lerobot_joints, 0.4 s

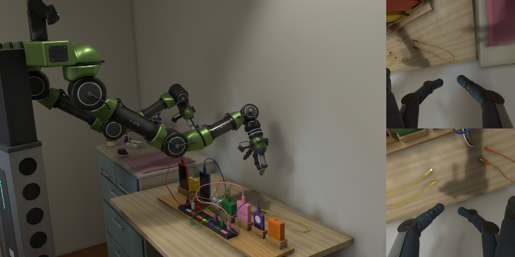R joints 20 47 61 -33 -102 -94, 692 -485 176, 16 9 -98, 37 92 14, 65, tips 0 -21 146, 12 102 130, -12 21 147. L joints -25 48 70 150 91 81, 748 -58 256, 25 -31 -92, 58 81 -11, 66, tips 0 21 145, 12 -103 128, -12 -21 146. Torso joints 583. Base. Camera -615 -1528 748, 66 72 -23, 73 -68 -5
{"right_j1.pos": 20.0, "right_j2.pos": 47.1, "right_j3.pos": 61.2, "right_j4.pos": -32.6, "right_j5.pos": -101.5, "right_j6.pos": -93.8, "right_grip.pos": 52, "right_thumb_x.pos": 0.0, "right_thumb_y.pos": -20.8, "right_thumb_z.pos": 145.7, "right_index_x.pos": 11.5, "right_index_y.pos": 102.3, "right_index_z.pos": 129.5, "right_middle_x.pos": -11.5, "right_middle_y.pos": 20.6, "right_middle_z.pos": 146.8, "left_j1.pos": -25.2, "left_j2.pos": 48.4, "left_j3.pos": 69.7, "left_j4.pos": 150.2, "left_j5.pos": 90.9, "left_j6.pos": 81.1, "left_grip.pos": 52, "left_thumb_x.pos": 0.0, "left_thumb_y.pos": 20.8, "left_thumb_z.pos": 145.2, "left_index_x.pos": 11.5, "left_index_y.pos": -103.4, "left_index_z.pos": 128.1, "left_middle_x.pos": -11.5, "left_middle_y.pos": -20.9, "left_middle_z.pos": 146.3, "t1.pos": 583.1, "forward.pos": 0.0, "left.pos": 0.0, "turn_left.pos": 0.0}

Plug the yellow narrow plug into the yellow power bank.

{"right_j1.pos": 19.0, "right_j2.pos": 43.0, "right_j3.pos": 50.6, "right_j4.pos": -42.8, "right_j5.pos": -106.6, "right_j6.pos": -65.6, "right_grip.pos": 52, "right_thumb_x.pos": 0.0, "right_thumb_y.pos": -21.2, "right_thumb_z.pos": 146.2, "right_index_x.pos": 11.5, "right_index_y.pos": 103.6, "right_index_z.pos": 127.9, "right_middle_x.pos": -11.5, "right_middle_y.pos": 20.9, "right_middle_z.pos": 146.9, "left_j1.pos": -25.2, "left_j2.pos": 48.3, "left_j3.pos": 69.8, "left_j4.pos": 150.2, "left_j5.pos": 91.0, "left_j6.pos": 81.0, "left_grip.pos": 52, "left_thumb_x.pos": 0.0, "left_thumb_y.pos": 20.6, "left_thumb_z.pos": 145.1, "left_index_x.pos": 11.5, "left_index_y.pos": -103.4, "left_index_z.pos": 128.2, "left_middle_x.pos": -11.5, "left_middle_y.pos": -21.0, "left_middle_z.pos": 146.2, "t1.pos": 583.2, "forward.pos": 0.1, "left.pos": 0.1, "turn_left.pos": 0.0}
